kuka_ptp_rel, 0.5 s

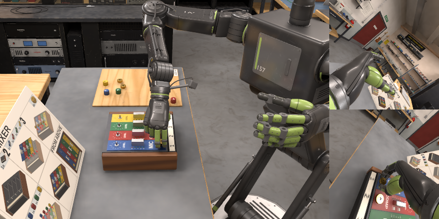R joints 98 46 -114 113 72 -37 27, 461 -103 90, -2 0 -100, 67 75 -1, 17, tips 15 31 124, 24 62 125, 6 64 125, -9 41 58, -21 41 52. L joints 21 28 19 138 43 -61 91, 469 256 419, 63 -77 9, -76 -64 -13, 96, tips 15 12 123, 21 -106 124, 4 -106 125, -13 -107 122, -28 -104 102. Torso joints 459. Base. Camera 951 600 782, -48 -68 -55, -82 57 2

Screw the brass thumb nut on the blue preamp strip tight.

R: PTP_REL {A1 -6.11, A2 -7.74, A3 7.60, A4 6.60, A5 -23.29, A6 -35.27, A7 59.42}
R: GRIP(2.8)
R: SET_ring({ring_x -1.0, ring_y 0.7, ring_z -0.7})
R: SET_little({little_x -0.3, little_y 0.9, little_z -1.5})
L: PTP_REL {A1 0.37, A2 0.11, A3 -0.12, A4 -0.08, A5 -0.05, A6 -0.24, A7 0.18}
SET_torso({t1 -1.5})
